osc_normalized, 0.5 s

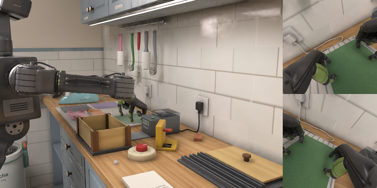R 615 -106 29, 7 23 -97, 96 -28 0, 27, tips 15 18 125, 15 76 126, 6 44 74, -10 40 66, -22 39 60. L 653 29 29, -8 -22 -97, -96 28 1, 27, tips 15 -17 124, 15 -75 125, 7 -44 74, -10 -40 66, -21 -39 59. Base. Camera -303 -1184 406, 65 74 -17, 75 -66 -1

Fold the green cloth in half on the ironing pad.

[0.001, 0.000, 0.002, 0.000, 0.000, 0.000, 0.85, 0.004, 0.080, -0.018, 0.011, -0.086, -0.020, 0.000, 0.000, -0.017, 0.000, 0.003, -0.015, 0.005, 0.006, -0.013, 0.004, 0.001, -0.007, 0.000, 0.000, 0.000, 1.00, 0.003, -0.072, -0.017, 0.007, 0.072, -0.014, 0.000, 0.000, -0.027, 0.001, 0.001, -0.031, 0.001, -0.003, -0.026, 0.000, 0.000, 0.000]
